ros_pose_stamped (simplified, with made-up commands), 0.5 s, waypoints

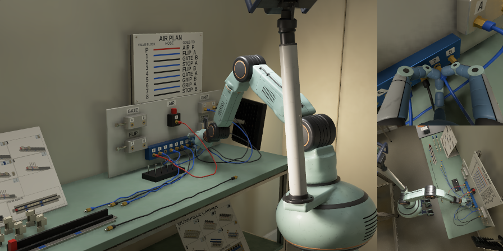R 683 -228 63, 83 -35 -45, -56 -55 -62, 6, tips 0 -7 129, 12 5 133, -12 5 132. Base. Camera -790 1548 659, 63 -74 -21, -76 -65 1
pose: {position: {x: 0.6828, y: -0.2280, z: 0.0630}, orientation: {x: -0.710, y: 0.467, z: -0.518, w: 0.096}}
gripper: {position: 0.0057}
thumb: {thumb_x: 0.0000, thumb_y: -0.0072, thumb_z: 0.1288}
index: {index_x: 0.0115, index_y: 0.0050, index_z: 0.1327}
middle: {middle_x: -0.0118, middle_y: 0.0049, middle_z: 0.1321}
base: {forward: 0.0000, left: 0.0000, turn_left: 0.000}

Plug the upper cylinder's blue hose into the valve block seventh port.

pose: {position: {x: 0.7032, y: -0.2263, z: 0.0642}, orientation: {x: -0.710, y: 0.465, z: -0.519, w: 0.097}}
gripper: {position: 0.0021}
thumb: {thumb_x: 0.0000, thumb_y: 0.0021, thumb_z: 0.1212}
index: {index_x: -0.0117, index_y: -0.0070, index_z: 0.1126}
middle: {middle_x: 0.0110, middle_y: -0.0059, middle_z: 0.1130}
base: {forward: -0.0001, left: 0.0000, turn_left: 0.000}
